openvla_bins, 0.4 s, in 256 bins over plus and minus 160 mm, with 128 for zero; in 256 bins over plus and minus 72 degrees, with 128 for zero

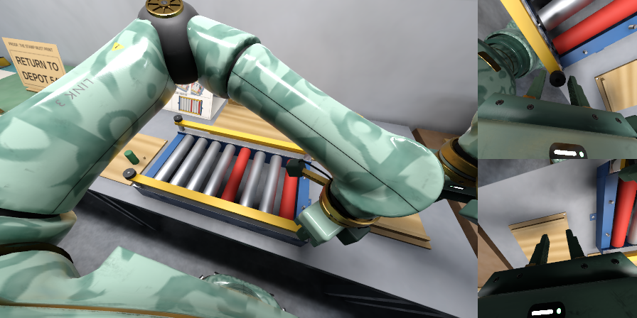R 320 88 326, 1 62 79, -95 -23 19, 33. L 151 143 331, 0 61 79, 86 -40 31, 43. Base. Head 17 52. Camera 467, 0 -62 -78

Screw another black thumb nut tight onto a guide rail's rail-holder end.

128 128 128 128 128 128 77 129 128 128 128 154 161 0 128 128 128 128 128
